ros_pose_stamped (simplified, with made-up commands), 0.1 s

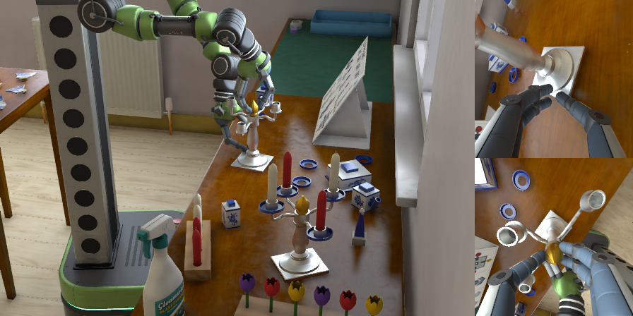R 403 -277 903, -1 0 -100, -95 -32 1, 19, tips 0 -19 144, 12 17 146, -12 17 146. L 389 -222 756, 47 -54 -70, -78 13 -62, 4, tips 0 11 145, 12 -10 146, -12 -10 146. Base. Camera 290 -1853 1578, 4 88 -47, 100 -5 0
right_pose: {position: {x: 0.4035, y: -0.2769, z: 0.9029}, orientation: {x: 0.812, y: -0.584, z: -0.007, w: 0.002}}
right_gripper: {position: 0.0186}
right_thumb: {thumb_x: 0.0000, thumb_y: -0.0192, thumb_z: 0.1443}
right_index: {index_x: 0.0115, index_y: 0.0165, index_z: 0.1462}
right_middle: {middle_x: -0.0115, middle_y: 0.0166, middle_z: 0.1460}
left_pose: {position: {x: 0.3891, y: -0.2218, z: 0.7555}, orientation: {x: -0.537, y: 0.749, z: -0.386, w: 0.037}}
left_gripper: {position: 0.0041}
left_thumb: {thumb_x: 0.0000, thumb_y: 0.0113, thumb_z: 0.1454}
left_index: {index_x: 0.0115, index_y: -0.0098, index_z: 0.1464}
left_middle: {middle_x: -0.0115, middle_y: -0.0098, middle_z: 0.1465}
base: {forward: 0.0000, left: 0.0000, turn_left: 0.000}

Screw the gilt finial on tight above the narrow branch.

right_pose: {position: {x: 0.4040, y: -0.2770, z: 0.9034}, orientation: {x: 0.785, y: -0.620, z: -0.002, w: -0.001}}
right_gripper: {position: 0.0042}
right_thumb: {thumb_x: 0.0000, thumb_y: -0.0177, thumb_z: 0.1439}
right_index: {index_x: 0.0115, index_y: 0.0155, index_z: 0.1456}
right_middle: {middle_x: -0.0115, middle_y: 0.0155, middle_z: 0.1455}
left_pose: {position: {x: 0.3871, y: -0.2189, z: 0.7490}, orientation: {x: -0.539, y: 0.751, z: -0.380, w: 0.037}}
left_gripper: {position: 0.0219}
left_thumb: {thumb_x: 0.0000, thumb_y: 0.0281, thumb_z: 0.1501}
left_index: {index_x: 0.0115, index_y: -0.0102, index_z: 0.1465}
left_middle: {middle_x: -0.0115, middle_y: -0.0103, middle_z: 0.1472}
base: {forward: -0.0001, left: -0.0002, turn_left: 0.000}
